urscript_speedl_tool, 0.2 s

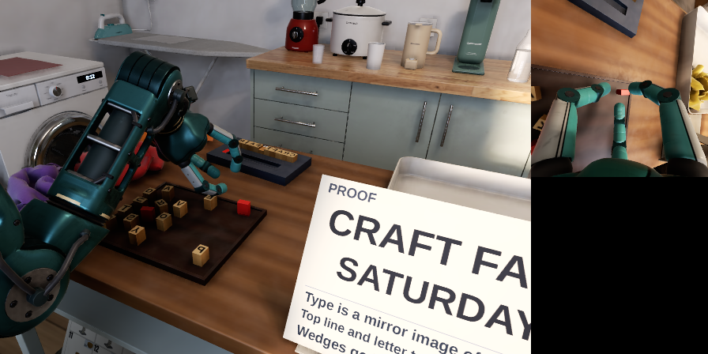R -72 319 604, 52 79 33, 70 -17 -70, 33, tips 0 -24 152, 21 12 152, -22 12 152. Base. Camera 406, 1 47 88, 100 -2 0

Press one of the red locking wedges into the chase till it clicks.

speedl(in_tool([0.022, -0.036, -0.036, -0.08, 0.81, -1.70]), a=5)
rq_move(199)
set_thumb([0.000, 0.000, 0.000])
set_index([0.000, 0.000, 0.000])
set_middle([0.000, 0.000, 0.000])
set_base([0.000, 0.000, 0.00])
